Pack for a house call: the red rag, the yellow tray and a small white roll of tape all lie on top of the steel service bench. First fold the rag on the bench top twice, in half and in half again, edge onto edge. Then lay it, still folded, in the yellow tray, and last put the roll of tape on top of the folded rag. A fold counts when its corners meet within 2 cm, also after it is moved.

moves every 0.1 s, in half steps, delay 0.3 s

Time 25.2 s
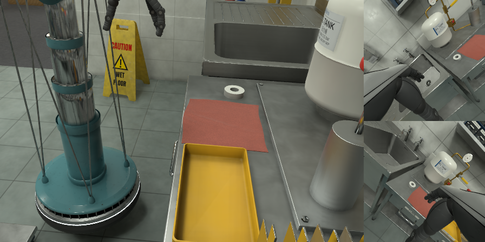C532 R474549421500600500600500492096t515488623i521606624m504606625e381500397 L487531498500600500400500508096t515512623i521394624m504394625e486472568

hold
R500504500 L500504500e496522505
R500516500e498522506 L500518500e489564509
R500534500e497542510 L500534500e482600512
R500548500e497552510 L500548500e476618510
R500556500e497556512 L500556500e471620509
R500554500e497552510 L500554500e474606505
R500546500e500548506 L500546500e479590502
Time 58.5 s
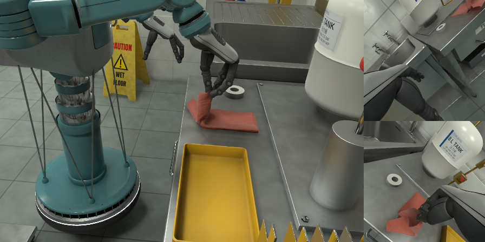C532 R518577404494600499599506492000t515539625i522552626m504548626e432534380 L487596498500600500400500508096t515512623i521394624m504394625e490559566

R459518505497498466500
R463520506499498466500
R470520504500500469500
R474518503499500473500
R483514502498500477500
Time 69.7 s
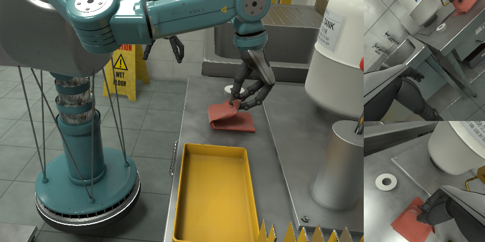C532 R536584403458591503590542494000t514538626i522548625m504551625e463540397 L487596498500600500400500508096t515512623i521394624m504394625e490559566

hold
R504510499
R511520499
R513524499
R511520499
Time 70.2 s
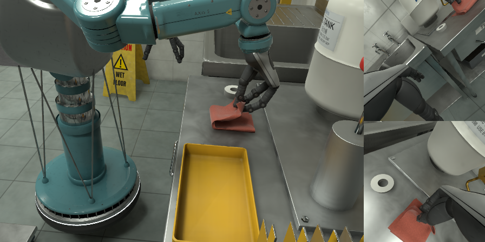C532 R537585403458591503591542493000t514538626i522548625m504551625e464540398 L487596498500600500400500508096t515512623i521394624m504394625e490559566

R507512498
hold
hold
hold
hold
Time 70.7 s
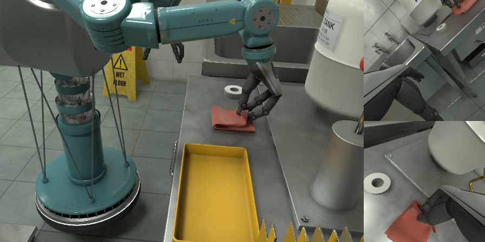C532 R540590403458591503591542493000t514538626i522549625m504551625e466541400 L487596498500600500400500508096t515512623i521394624m504394625e490559566

R502498501t502513496i498495498m500499499
R502496501t502502498i499506501m500508500
R502496501t501489499i500518501m500516500
R502496499t502484499i500521501m500514500
R502496499t501484500i500520499m500514501
R502494501t500491500i500511499
R502488501499500496500t500497500i500504499
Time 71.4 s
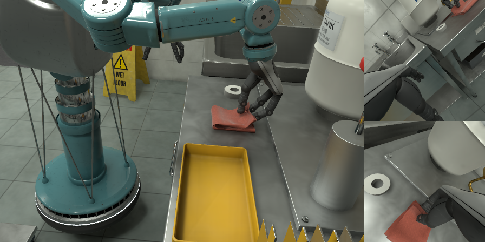C532 R540589403458591503591542493011t515533624i521558627m504562625e467541400 L487596498500600500400500508096t515512623i521394624m504394625e490559566

R504480501499500489500
R501470498499500481500
R498462499498500477500
R485454500498500470500
R470454502498500468500
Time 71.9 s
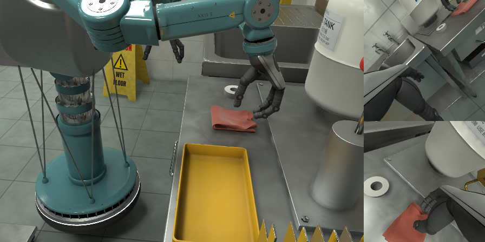C532 R541586403463593502593537493036t515521624i521572625m504572626e466540399 L487596498500600500400500508096t515512623i521394624m504394625e490559566

R445470504499500473500
R425490508499500481500
R419506509499500487500
R425514508501500490500e411466463
R440516508500500494500
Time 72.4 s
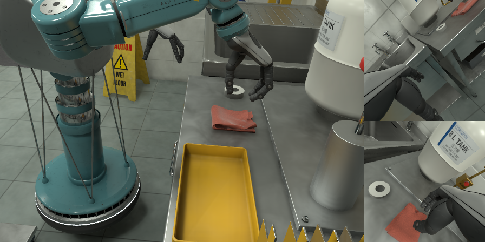C532 R534577403487599501599513492036t515521624i521572625m504572626e450540388 L487596498500600500400500508096t515512623i521394624m504394625e490559566

R455512506499500496500
R476506504
hold
hold
hold
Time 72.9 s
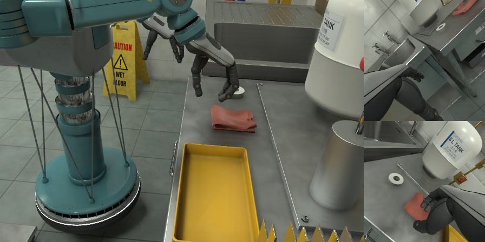C532 R518579405495600500600505492036t515521624i521572625m504572626e429534379 L487596498500600500400500508096t515512623i521394624m504394625e490559566

R500500500
R502502499
R510514494
R521528493
R523536492
R521536491
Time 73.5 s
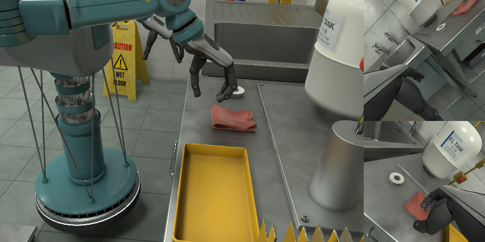C532 R518580404495600500600505492036t515521624i521572625m504572626e429533379 L487596498500600500400500508096t515512623i521394624m504394625e490559566

R514532494
R509530498
R502530499
R500526500
R500516500
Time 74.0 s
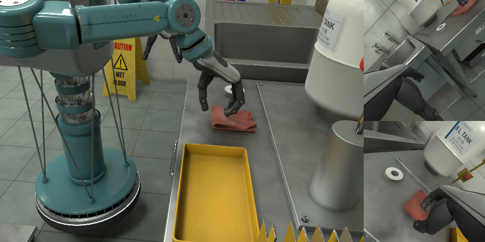C532 R523588403495600500600505492036t515521624i521572625m504572626e432538380 L487596498500600500400500508096t515512623i521394624m504394625e490559566

R498506501
R483506502
R468506504
R458506503i500500501
R455506504
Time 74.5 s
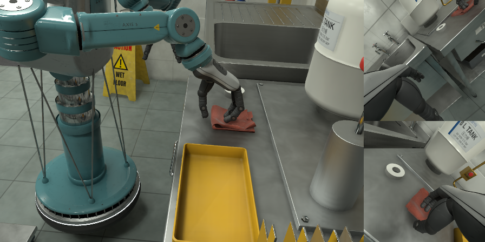C532 R523592403495600500600505492035t515521624i521572625m504571625e432540381 L487596498500600500400500508096t515512623i521394624m504394625e490559566

R456506502
R457506505
R457506505m499500500
R458508503502500501500
R465510501499500487500
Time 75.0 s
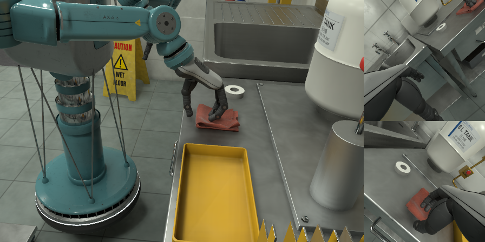C532 R514592403496600500600504492036t515521624i521572626m504572625e424533378 L487596498500600500400500508096t515512623i521394624m504394625e490559566

R471514498497500472500
R475516501497500466500
R476516504497500466500
R478516504497500466500i500499499
R479516502497500466500m501500500
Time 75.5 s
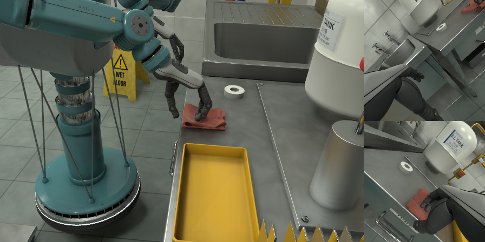C532 R505593403510599498599490492036t515521624i521572626m504572625e416522376 L487596498500600500400500508096t515512623i521394624m504394625e490559566

R479516502499500465500m501499500
R481516503499500465500
R482516503498498462500
R484516504498498462500m500497499
R484516504498500462500m500496499
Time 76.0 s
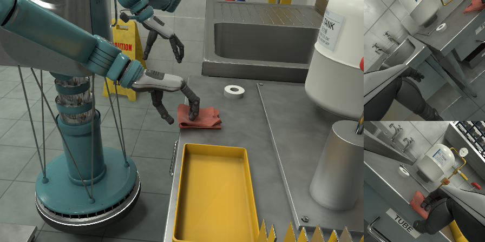C532 R502595404541591496591459493037t515521624i521572625m504574625e412517376 L487596498500600500400500508096t515512623i521394624m504394625e490559566

R487514503497500464500i500498500
R489504503499500475500
R495490503m500496500
R513486499
R532490496m499500500
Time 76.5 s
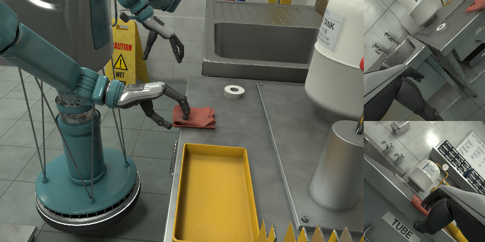C532 R499597404569573494572431495036t515521624i521572625m504573625e413525376 L487596498500600500400500508096t515512623i521394624m504394625e490559566

R530492498i500501500m500502500
R513486497
R502480501
R500480500
R500482500
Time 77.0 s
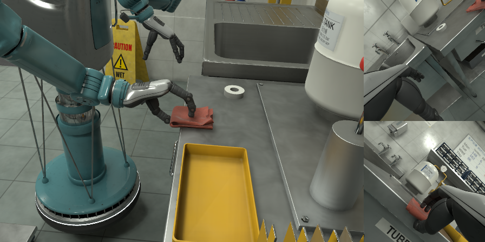C532 R503595404570571495571430494035t515521624i521571625m504571625e413526377 L487596498500600500400500508096t515512623i521394624m504394625e490559566

R500484500
R500488500
hold
hold
hold
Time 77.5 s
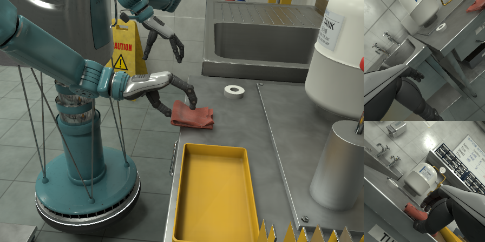C532 R503590404570571494571430494035t515521624i521572625m504572625e412523376 L487596498500600500400500508096t515512623i521394624m504394625e490559566

R498502499t500505500i500496500m500496500
R496502501t500506500m500495500
R496502501i500496500
R496502501t500505500i500496500m500495500
R496504499t500505500i500496500m500495500
R496504499t500505500i500496500m500495500
R496502501t500504500i500496500m500495500
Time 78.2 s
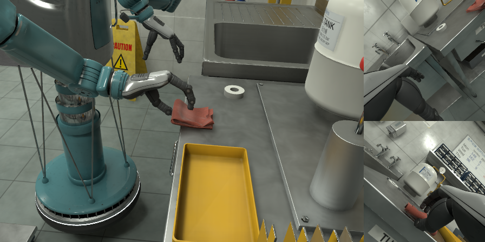C532 R503590404570571494571430494027t515526625i521568625m504568625e412522376 L487596498500600500400500508096t515512623i521394624m504394625e490559566

R496502501t500505500i500496500m500495500
R496502501t500505500i500496500m500495500
R496502501t500505500i500496500m500495500
R496502501t500505500i500495500m500495500
R496502501t500505500i500495500m500495500
